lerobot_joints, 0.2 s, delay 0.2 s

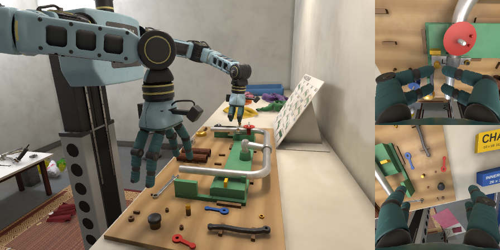R joints 80 83 -92 115 -97 80 -42, 397 -376 164, -1 0 -100, -26 -96 0, 112, tips 19 -66 131, 19 66 131, -19 66 131, -19 -66 131. L joints 75 48 -96 91 -96 77 -47, 472 227 90, -10 0 -99, -2 -100 0, 12, tips 19 14 109, 19 -14 109, -19 -14 109, -19 14 109. Torso joints 749. Base. Camera 585 -776 364, -31 91 -26, 95 30 -6
{"right_j1.pos": 80.2, "right_j2.pos": 83.1, "right_j3.pos": -92.3, "right_j4.pos": 115.4, "right_j5.pos": -96.5, "right_j6.pos": 80.1, "right_j7.pos": -41.8, "right_grip.pos": 100, "right_thumb_x.pos": 18.6, "right_thumb_y.pos": -65.9, "right_thumb_z.pos": 131.1, "right_index_x.pos": 18.6, "right_index_y.pos": 65.9, "right_index_z.pos": 131.1, "right_middle_x.pos": -18.6, "right_middle_y.pos": 65.8, "right_middle_z.pos": 131.2, "right_ring_x.pos": -18.6, "right_ring_y.pos": -65.7, "right_ring_z.pos": 131.2, "left_j1.pos": 74.6, "left_j2.pos": 47.9, "left_j3.pos": -95.7, "left_j4.pos": 90.5, "left_j5.pos": -96.5, "left_j6.pos": 76.9, "left_j7.pos": -47.3, "left_grip.pos": 11, "left_thumb_x.pos": 18.6, "left_thumb_y.pos": 14.1, "left_thumb_z.pos": 109.3, "left_index_x.pos": 18.6, "left_index_y.pos": -14.0, "left_index_z.pos": 108.6, "left_middle_x.pos": -18.6, "left_middle_y.pos": -13.9, "left_middle_z.pos": 108.6, "left_ring_x.pos": -18.6, "left_ring_y.pos": 14.1, "left_ring_z.pos": 108.8, "t1.pos": 748.8, "forward.pos": 0.0, "left.pos": 0.0, "turn_left.pos": 0.0}

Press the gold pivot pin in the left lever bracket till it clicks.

{"right_j1.pos": 80.2, "right_j2.pos": 83.0, "right_j3.pos": -92.3, "right_j4.pos": 115.4, "right_j5.pos": -96.5, "right_j6.pos": 80.1, "right_j7.pos": -41.8, "right_grip.pos": 100, "right_thumb_x.pos": 18.6, "right_thumb_y.pos": -65.8, "right_thumb_z.pos": 131.2, "right_index_x.pos": 18.6, "right_index_y.pos": 65.7, "right_index_z.pos": 131.2, "right_middle_x.pos": -18.6, "right_middle_y.pos": 65.7, "right_middle_z.pos": 131.2, "right_ring_x.pos": -18.6, "right_ring_y.pos": -65.7, "right_ring_z.pos": 131.2, "left_j1.pos": 76.9, "left_j2.pos": 50.0, "left_j3.pos": -94.5, "left_j4.pos": 94.2, "left_j5.pos": -99.4, "left_j6.pos": 75.8, "left_j7.pos": -45.2, "left_grip.pos": 11, "left_thumb_x.pos": 18.5, "left_thumb_y.pos": 14.0, "left_thumb_z.pos": 109.4, "left_index_x.pos": 18.6, "left_index_y.pos": -15.0, "left_index_z.pos": 108.6, "left_middle_x.pos": -18.6, "left_middle_y.pos": -13.9, "left_middle_z.pos": 108.2, "left_ring_x.pos": -18.6, "left_ring_y.pos": 13.7, "left_ring_z.pos": 108.2, "t1.pos": 748.8, "forward.pos": 0.1, "left.pos": 0.0, "turn_left.pos": 0.0}
